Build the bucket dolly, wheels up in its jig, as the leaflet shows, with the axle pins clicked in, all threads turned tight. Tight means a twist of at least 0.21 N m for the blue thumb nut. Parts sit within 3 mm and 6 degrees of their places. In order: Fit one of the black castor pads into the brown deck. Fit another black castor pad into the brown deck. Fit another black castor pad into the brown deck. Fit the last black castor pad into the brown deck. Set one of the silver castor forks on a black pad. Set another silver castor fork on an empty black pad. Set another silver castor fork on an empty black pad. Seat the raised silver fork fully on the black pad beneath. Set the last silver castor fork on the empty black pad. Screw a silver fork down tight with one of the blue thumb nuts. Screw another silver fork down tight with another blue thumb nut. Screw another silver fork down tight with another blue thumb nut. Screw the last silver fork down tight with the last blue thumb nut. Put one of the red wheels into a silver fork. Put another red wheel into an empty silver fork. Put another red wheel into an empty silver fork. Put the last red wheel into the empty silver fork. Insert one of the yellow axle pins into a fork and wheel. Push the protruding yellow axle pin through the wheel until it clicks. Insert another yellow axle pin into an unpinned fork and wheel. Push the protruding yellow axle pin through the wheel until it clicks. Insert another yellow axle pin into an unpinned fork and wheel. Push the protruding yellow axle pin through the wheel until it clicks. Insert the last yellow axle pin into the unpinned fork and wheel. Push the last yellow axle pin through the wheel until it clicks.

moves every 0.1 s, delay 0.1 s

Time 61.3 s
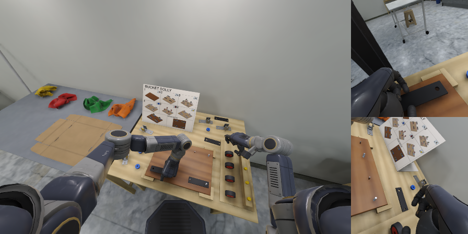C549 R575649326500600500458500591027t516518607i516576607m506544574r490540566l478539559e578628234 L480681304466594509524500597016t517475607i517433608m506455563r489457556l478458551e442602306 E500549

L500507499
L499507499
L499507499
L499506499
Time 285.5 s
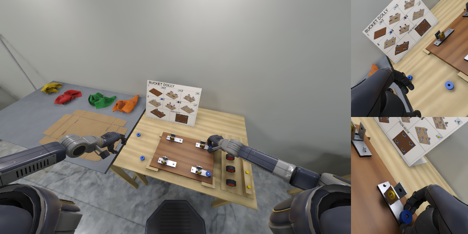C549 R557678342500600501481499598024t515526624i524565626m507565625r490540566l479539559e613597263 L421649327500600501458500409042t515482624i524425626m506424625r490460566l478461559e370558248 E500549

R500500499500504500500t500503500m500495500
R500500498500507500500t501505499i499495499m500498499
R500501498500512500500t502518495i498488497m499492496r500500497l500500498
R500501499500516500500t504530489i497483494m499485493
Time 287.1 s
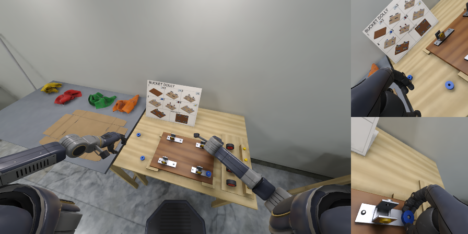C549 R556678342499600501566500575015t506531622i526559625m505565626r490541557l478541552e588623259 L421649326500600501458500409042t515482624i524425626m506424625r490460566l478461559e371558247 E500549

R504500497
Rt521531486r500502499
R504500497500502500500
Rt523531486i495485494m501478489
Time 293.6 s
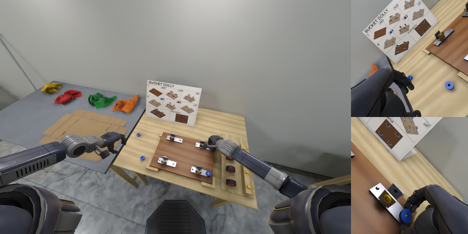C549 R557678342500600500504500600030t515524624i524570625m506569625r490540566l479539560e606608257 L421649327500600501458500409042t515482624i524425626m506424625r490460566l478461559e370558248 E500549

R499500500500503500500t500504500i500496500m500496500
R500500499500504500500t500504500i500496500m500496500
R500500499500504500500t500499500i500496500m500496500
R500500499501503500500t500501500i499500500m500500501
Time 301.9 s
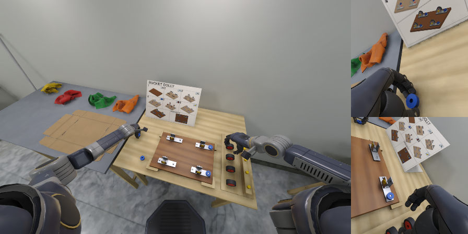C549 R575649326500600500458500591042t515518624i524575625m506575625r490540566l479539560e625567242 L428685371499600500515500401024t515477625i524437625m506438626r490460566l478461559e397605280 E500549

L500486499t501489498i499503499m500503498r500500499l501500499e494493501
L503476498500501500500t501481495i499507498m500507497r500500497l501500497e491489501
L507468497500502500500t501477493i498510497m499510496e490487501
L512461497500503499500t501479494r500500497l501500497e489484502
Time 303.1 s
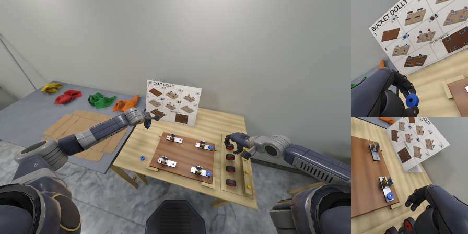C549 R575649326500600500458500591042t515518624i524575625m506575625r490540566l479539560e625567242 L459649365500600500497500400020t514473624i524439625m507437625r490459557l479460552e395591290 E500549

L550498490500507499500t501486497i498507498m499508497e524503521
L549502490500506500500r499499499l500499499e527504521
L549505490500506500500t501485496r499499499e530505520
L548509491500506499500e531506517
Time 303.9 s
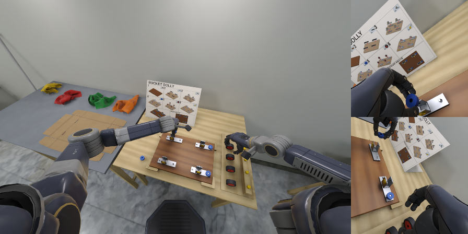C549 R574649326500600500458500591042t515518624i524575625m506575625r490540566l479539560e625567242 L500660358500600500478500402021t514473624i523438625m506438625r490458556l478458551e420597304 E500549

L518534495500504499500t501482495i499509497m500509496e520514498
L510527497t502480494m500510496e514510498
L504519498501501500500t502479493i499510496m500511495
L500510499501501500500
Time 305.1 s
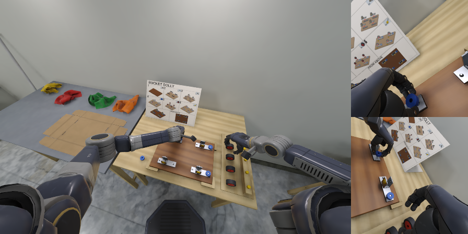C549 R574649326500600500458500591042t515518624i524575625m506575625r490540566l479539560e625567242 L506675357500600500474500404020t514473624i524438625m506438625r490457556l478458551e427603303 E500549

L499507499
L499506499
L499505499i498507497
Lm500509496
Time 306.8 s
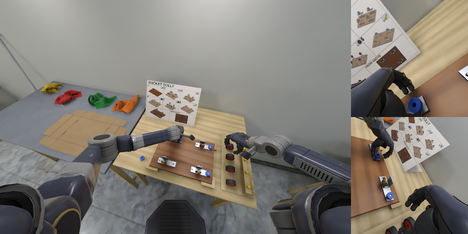C549 R574649326500600501458500591042t515518624i524575625m506575625r490540566l479539560e625567242 L504678362500600500473500404048t516488625i524426625m506425625r490459561l478460555e428603304 E500549

L500500519t499493499i500499500r500500502l500500503e511494507
L510499514t501492500l500500502e517495507
L518499506t503491500r500500502
L519499495t504493500r500500502l501500501
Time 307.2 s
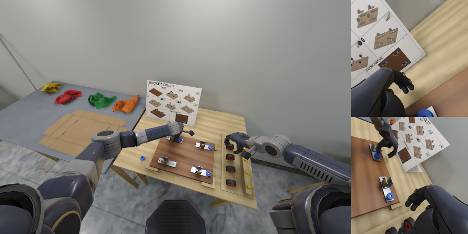C549 R575649326500600500458500591042t515518624i524575625m506575625r490540566l479539560e625567242 L507678368500600500473500404042t511481624i524425625m507424625r490459563l478460558e434601306 E500549

L517499486t506496500r500500502l501500501
L508500480t506502500r500500502
L498501477t505506501
L487501482t502509501r500501501l500501501
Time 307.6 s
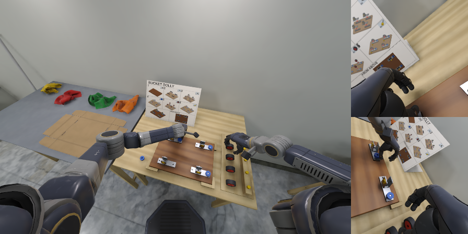C549 R574649326500600500458500591042t515518624i524575625m506575625r490540566l479539560e624567241 L510678362501600500473500404033t519472623i524425625m507424625r490459565l479460559e434603304 E500549

L479501491t498511501r500501501e482501495
L478501502t495510501e486498499
L481501511t492507501e492496501
L488501518t491501500
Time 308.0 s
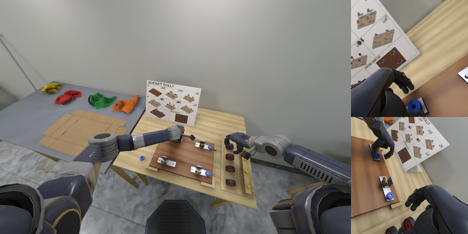C549 R574649326500600501458499591042t515518624i524575625m506575625r490540566l479539560e625567242 L504678362501600500474500404050t520490625i524425625m507424625r490460566l478461560e428602304 E500549

L499500520t492495500
L510499514t495492500
L517498506t499491500
L518499495t502493500
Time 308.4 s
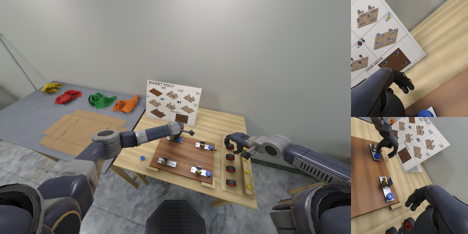C549 R575649326500600500458500591042t515518624i524575625m506575625r490540566l479539560e625567242 L507678368500600500473500404045t507485624i524425625m507424625r490460566l478461560e434601306 E500549

L516499486t506494500
L508500479t509499500
L499501476t509505501e492504496
L488502481t506511502e485503495
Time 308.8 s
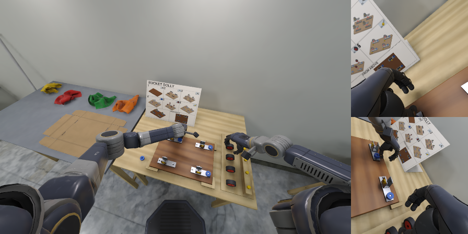C549 R574649326500600500458500591042t515518624i524575625m506575625r490540566l479539560e624567241 L511677362501600500473501404030t517470622i524425625m507424625r490460566l478461560e434602305 E500549

L479502489t501514502e482503494
L476502501t496514501e485501496
L479502511t493512501e492498500
L487501518t492505500e502495504
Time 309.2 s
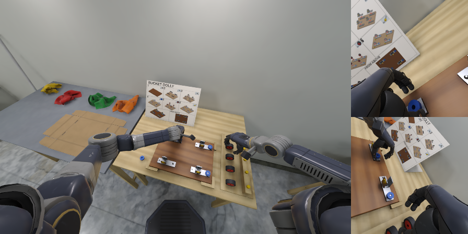C549 R574649326500600501458499591042t515518624i524575625m506575625r490540566l479539560e624567242 L504678362501600500474500404051t522490624i524425625m507424625r490460566l478461560e428602304 E500549

L498500520t491497500e511494507
L510499515t492491500
L518499507t496488500
L519499496t502487500
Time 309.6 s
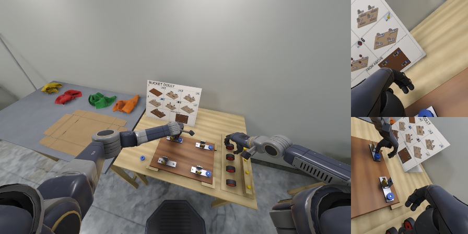C549 R575649326500600500458500591042t515518624i524575625m506575625r490540566l479539560e625567242 L507678368500600500473500404049t506488624i524425625m507424625r490460566l478461560e434600306 E500549

L516499486t507490500
L508500478t510496500
L499501476t510503501
L488502481t507509502e485504495
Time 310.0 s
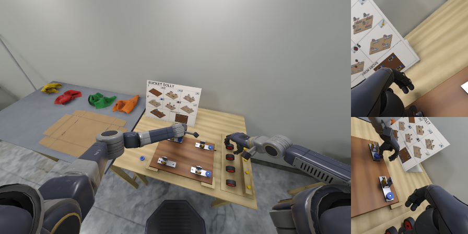C549 R574649326500600500458500591042t515518624i524575625m506575625r490540566l479539560e624567241 L510677362501600500473501404029t517468622i524425625m507424625r490460566l478461560e434602304 E500549

L480502489t502515503e482501496
L476502501t496515502
L478502511t493514502
L486501519t492507501
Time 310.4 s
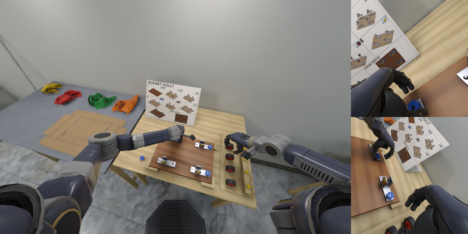C549 R574649326500600501458499591042t515518624i524575625m506575625r490540566l479539560e624567242 L504678362501600500473500404050t524490625i524425625m507424625r490460566l478461560e428602304 E500549

L498500521t491498500
L509499515t491491499
L517499507t495486499
L519499496t500486499
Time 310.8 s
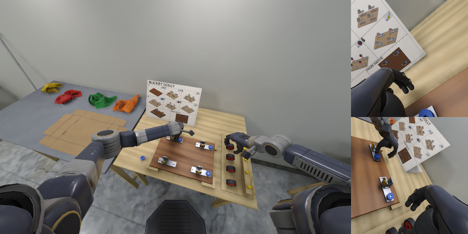C549 R575649326500600500458500591042t515518624i524575625m506575625r490540566l479539560e625567242 L507678368500600500473500404050t507489624i524425625m507424625r490460566l478461560e434600306 E500549

L517499486t506488500e510500501
L509500479t509495501e501502499
L499500477t509503502
L487501481t507508502
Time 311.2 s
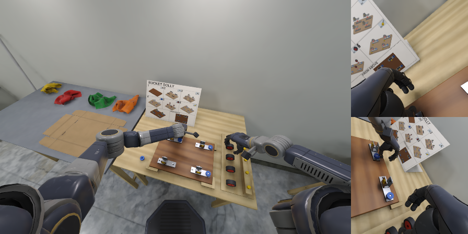C549 R574649326500600500458500591042t515518624i524575625m506575625r490540566l479539560e624567241 L510677362500600501473501404028t515467622i524425625m507424625r490460566l478461560e434601305 E500549

L480502488t503515503
L477502500t497517502
L478502509t492519502
L484503517t487518502
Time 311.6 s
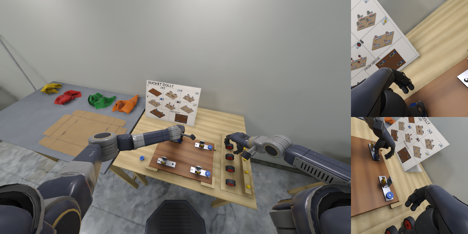C549 R574649326500600501458499591042t515518624i524575625m506575625r490540566l479539560e624567242 L505677362502600500473501404038t532478623i524425625m507424625r490460566l478461560e428602304 E500549

L491504521t480514501e510493507
L499505517t476506501e516493508
L505506510t475498500
L508505500t475490500
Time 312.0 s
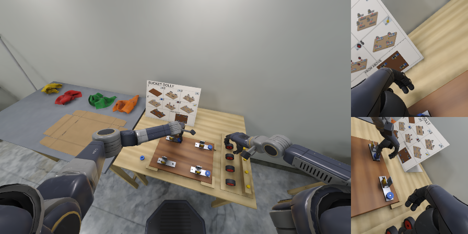C549 R574649327500600501458499591042t515518624i524575625m506575625r490540566l479539560e624567243 L509677368502600499474499403061t526501624i524425625m507424625r490460566l478461560e434600308 E500549

L506505491t478483499
L499505485t481480499
L492505484t486480498
L491505490t490484498
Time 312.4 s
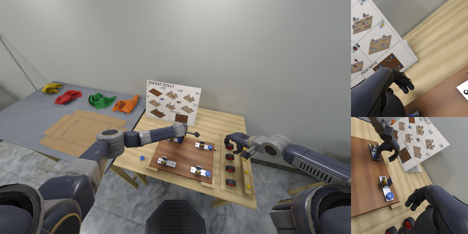C549 R574649326500600501458500591042t515518624i524575625m506575625r490540566l479539560e624567243 L511677362501600499474499403044t512484624i524425625m507424625r490460566l478461560e434601306 E500549

Lt491489498
Lt492493498
Lt493495499
L491504501t494495499
L484504499t494496499
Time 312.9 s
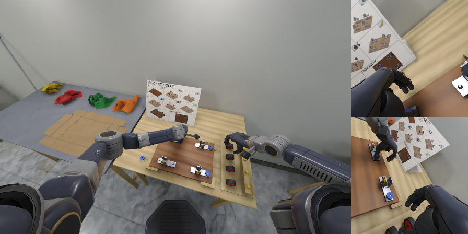C549 R574649327500600501458499591042t515518624i524575625m506575625r490540566l479539560e624567243 L511677361501600499474500404039t512479624i524425625m507424625r490460566l478461560e433602306 E500549

L477504499t494497499e484500497
L474504506t492501500
L475505514t488503500
L481506520t485500499
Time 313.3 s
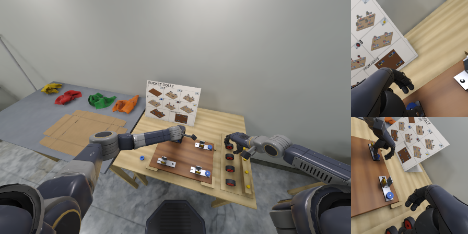C549 R574649327500600501458499591042t515518624i524575625m506575625r490540566l479539560e624567243 L506676361502600499473500404042t520482624i524425625m507424625r490460566l478461560e428601305 E500549

L493508521t487495499
L506507516t492494499
L517502507t504500500
L518498494t509502501
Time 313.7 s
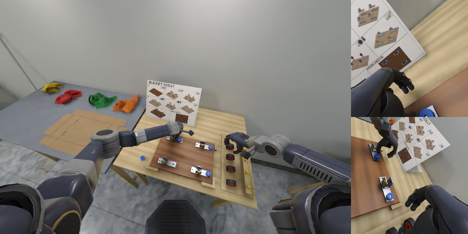C549 R575649326500600500458500591042t515518624i524575625m506575625r490540566l479539560e625567241 L506678368500600499474499404039t505479623i524425625m507424625r490460566l478461560e435600306 E500549

L513497485t509503501
L505498480e499501499
L496501479t504506501
L487502483t503512501
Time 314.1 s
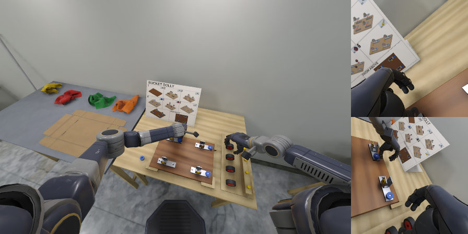C549 R574649326500600501458500591042t515518624i524575625m506575625r490540566l479539560e624567242 L510677363500600501473501404030t515470623i524425625m507424625r490460566l478461560e434601306 E500549

L481502488t501519502
L479502496t497526504
L480501503t491532505
L485501510t489536505
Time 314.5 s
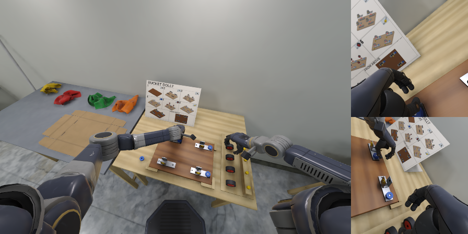C549 R574649325500600500458500591042t515518624i524575625m506575625r490540566l479539560e624567240 L505678361502600501473501404023t529463620i524425625m507424625r490460566l478461560e428602303 E500549

L491501514t484538503
L499502512t481537501e515493508
L506503505t478532499e517495507
L508503495500501502500t476526498
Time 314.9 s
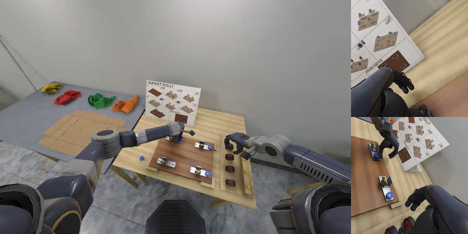C549 R574649326500600501458500591042t515518624i524575625m506575625r490540566l479539560e624567242 L507677368502600500474501403045t529485625i524425625m507424625r490460566l478461560e434599307 E500549

L508504485t477521497
L501504478t478518496
L492503475t482519495
L483503478t486524496
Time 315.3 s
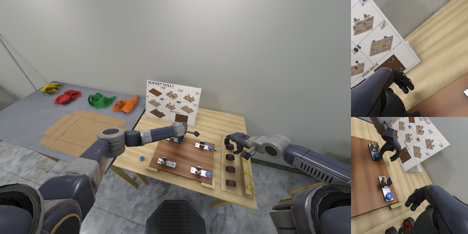C549 R574649325500600500458500591042t515518624i524575625m506575625r490540566l479539560e624567240 L511677364501600501474501403037t512476624i524425625m507424625r490460566l478461560e434601305 E500549

L477503482t487529498e481502495
L478502481t487532499
L482502480499497502500t484536500
L486501482498484502500t481539502
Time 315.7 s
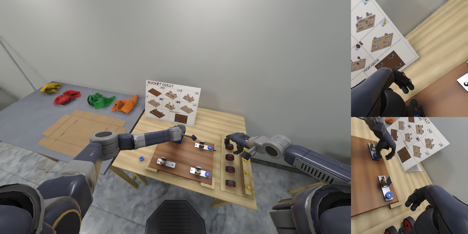C549 R573649325500600500458500591042t515518624i524575625m506575625r490540566l479539560e623567239 L506677358502600502474502404019t521459619i524425625m507424625r490460566l478461560e427602302 E500549

L487500486498470502500t479540503
L488501491499464502500t477535501e529508499
L496501499500466500500t500501500e534503502
L500501502499479501500t511488502
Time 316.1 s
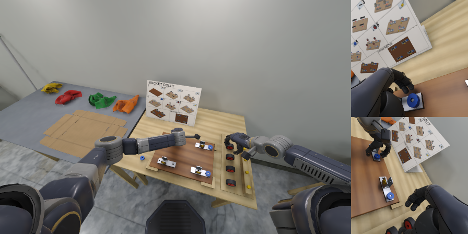C549 R574648326500600501458499591042t515518624i524575625m506575625r490540566l479539560e625567243 L505678357501600501516501401057t502496621i524425625m507424625r490460566l478461560e440606304 E500549

L502501501499493501500t512487503
hold
Lt503496500
hold
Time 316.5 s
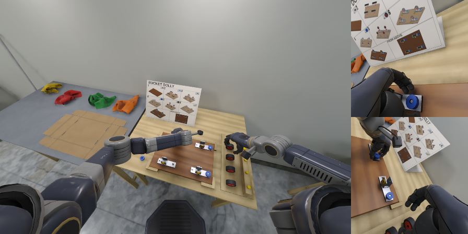C549 R574649326500600500458500591042t515518624i524575625m506575625r490540566l479539560e624567241 L505678356500600500529500404044t514483625i524425625m507424625r490460566l478461560e441606302 E500549

Lt501499500
L499500499
L499500499
hold
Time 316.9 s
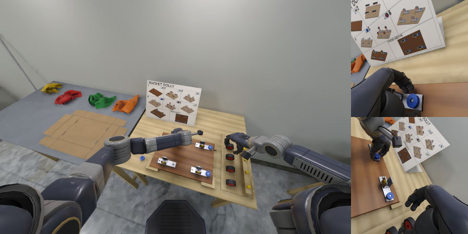C549 R574649326500600500458500591042t515518624i524575625m506575625r490540566l479539560e625567242 L505678356500600500528500404042t515482624i524425625m507424625r490460566l478461560e441606303 E500549

hold
hold
Lt500495500i500505500m500505500
L499500498500501500500
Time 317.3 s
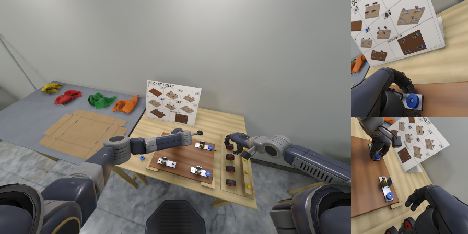C549 R574649326500600501458500591042t515518624i524575625m506575625r490540566l479539560e625567242 L505678356500600500528500404040t515481624i524426625m507425625r490460566l478461560e441607303 E500549

L499500498500502500500t500495500m500505500
L499500499t500496500i500504500m500505500
L499500499500502499500t500496500i500504500m500505500
L499500499500503500500t500495500i500504500m500505500
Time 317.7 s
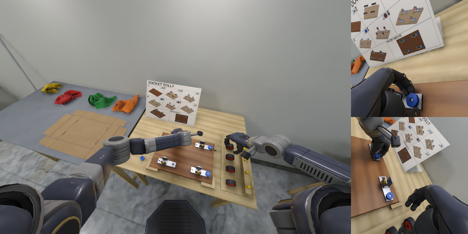C549 R574649326500600500458500591042t515518624i524575625m506575625r490540566l479539560e625567242 L505678356500600500526500403028t515475625i524432625m507433625r490460566l478461560e440607302 E500549

L498500499501504500500t500495500i500505500m500505500
L499500499501504500500t500495500i500505500m500503500
L499500498500503500500t500498499i499500500m500501499
L499500498499504500500t501485496i499505498m499507497r500500499l500499498
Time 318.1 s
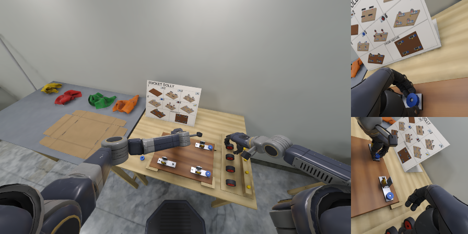C549 R574649326500600500458500591042t515518624i524575625m506575625r490540566l479539560e625567242 L505678356500600501520501402023t515473625i524435626m507435626r490460566l478461560e439607302 E500549

L499500499500510500500t502473490i498512496m499513494r500500497l501500497
L499500499500515500500t503466486i497518494m499518492l501499497
L499499499500518499500r500500497l501499497e484495502
L499499499500519499500r500500497
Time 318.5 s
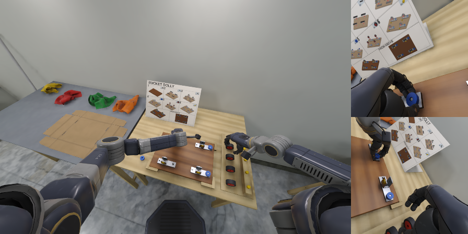C549 R574649326500600501458500591042t515518624i524575625m506575625r490540566l479539560e625567242 L505679356500600500501500400019t519470624i523435625m506436625r490460563l479460556e433606302 E500549

L499499499500519500500t499468486l500500498
L500499499500518500500r500500497l500500498
L500499499500518500500t495468486i499518494l500500498
L500499499500519499500m500514494r500499497l500499498e488490504
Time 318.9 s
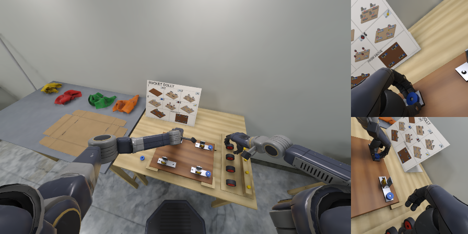C549 R575649326500600500458500591042t515518624i524575625m506575625r490540566l479539560e625567242 L505679356499600500473500404018t523469624i523435625m505438624r490460559l479460554e427603302 E500549

L500499498500519499500t492468486l500499498
L500499498500519500500
L501499498500519500500t490468486r500499499l500499499
L500499498500519500500e496481510
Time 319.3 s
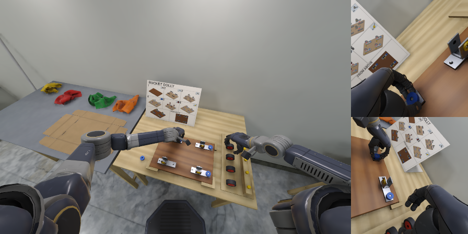C549 R575649326500600500458500591042t515518624i524575625m506575625r490540566l479539560e625567242 L505678356500600500448500415017t523469624i524435625m505439625r490459557l478459552e423598304 E500549

L500499497500520500500t489469486r500499499l500499499
L500499497500518500500t488469486r499499499
L500499498500511500500
L500499498500505500500t486469485r500499499
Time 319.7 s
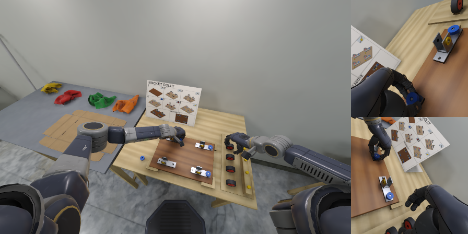C549 R575649326500600500458500591042t515518624i524575625m506575625r490540566l479539560e625567241 L505679356500600500430500428017t523469624i524435625m505439625r490458556l478458551e423591308 E500549

hold
Lt485469485r500499500
Lt491475490i498514495m501510495
Lt495492498i499505499m501504499
L500498497500499500500t500501500i500499500m500499500r500501500
L500499496499488500500t499502500i500498500m500498500
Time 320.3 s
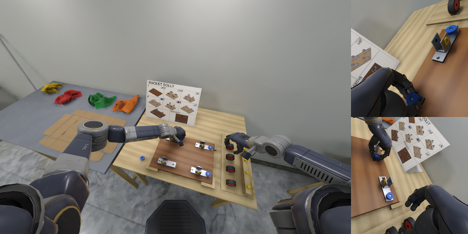C549 R575649326500600500458500591042t515518624i524575625m506575625r490540566l479539560e625567242 L505678356500600501430500429018t524469624i524434626m505438625r490457556l478458551e423591308 E500549

L500499497499475499500t499503500i500497500m500497500e503525487
L499499498500467499500t499504500i500496500m500497500
L499499499501460500500t496508500i500494500m500492500r500500503l500502503e519527488
L498500500501455501500t494507500m501492499r500501503l500501504
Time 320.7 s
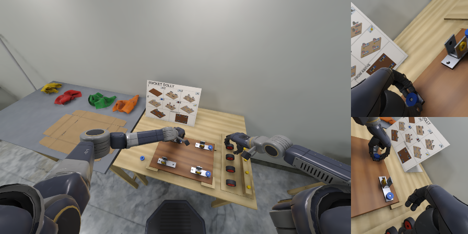C549 R575649326500600501458500591042t515518624i524575625m506575625r490540566l479539560e625567242 L505678356501600499462500407027t523473624i524430626m505433626r490458556l478458551e426603303 E500549

L498500500501453501500t494505500m502493499r500501507l501502506e538516497
L498500500501459500500t496502500m501498500r500501505l501501503
L498499500501476500500m500501501
Lt498500501i500501500r500500502l500500502
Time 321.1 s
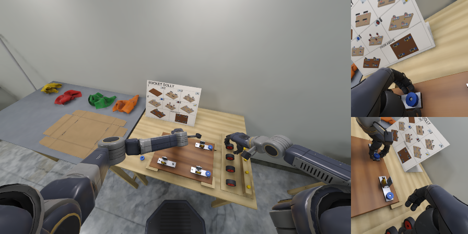C549 R574649326500600500458500591042t515518624i524575625m506575625r490540566l479539560e624567242 L505678356501600501522500403038t517479624i524427626m506426625r490459563l479460556e439607302 E500549

Lt499500500m500501500r500500502
Lr500500502
Lr500500502l500500501
hold
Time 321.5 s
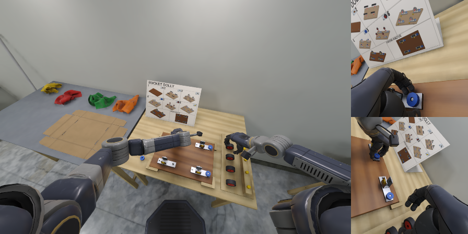C549 R574649326500600501458500591042t515518624i524575625m506575625r490540566l479539560e625567242 L505678356500600501525501403037t515479624i524428626m506427625r490459565l478460558e439607302 E500549

hold
L500500500l501501501
hold
L499499499
